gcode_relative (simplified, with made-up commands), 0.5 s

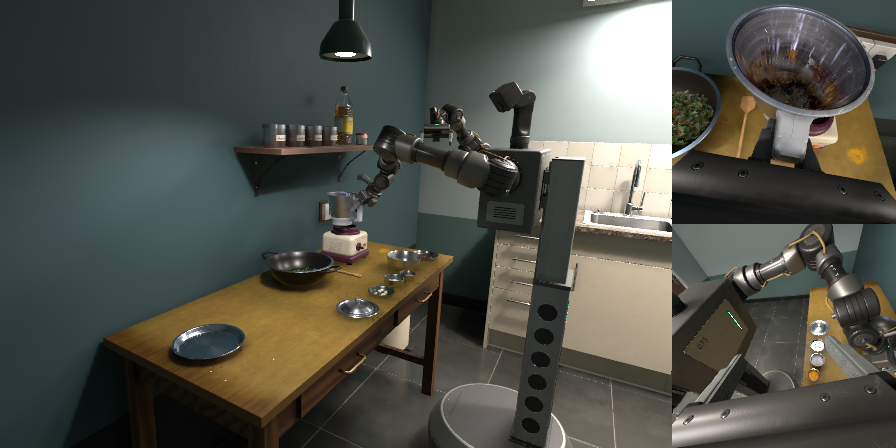R 401 -126 579, -27 83 -49, 95 30 -2, 110. L 700 30 273, 70 -9 -71, -13 -99 -1, 23. Camera -173 1601 612, 51 -83 -22, -85 -53 2

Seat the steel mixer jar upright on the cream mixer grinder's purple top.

T1 G91 G1 X0.0 Y-0.3 Z0.0
T2 G91 G1 X24.2 Y-58.9 Z-8.0 A0.2 B0.3 C-6.9 S0.0
